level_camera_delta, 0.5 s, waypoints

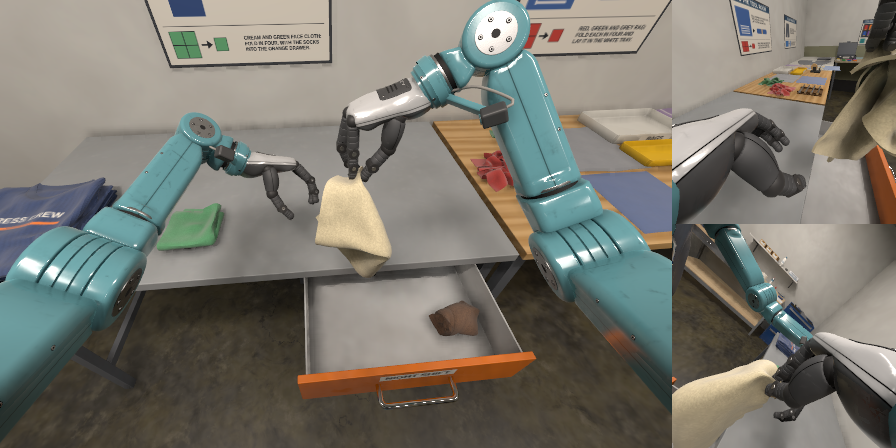R 29 253 362, -26 97 -2, -97 -26 -5, 0, tips 22 33 125, 22 50 126, 5 44 124. L -72 396 439, 46 78 -42, -68 1 -73, 49, tips 15 -15 124, 21 -79 125, 4 -79 126. Base. Head -6 46. Camera 1406, 0 72 70, 100 0 0

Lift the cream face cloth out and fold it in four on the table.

R499499498500500500500t499541479i495472484m500491494 L506500500498498500501t500500500i500500500m500500500 B500501500 E500500
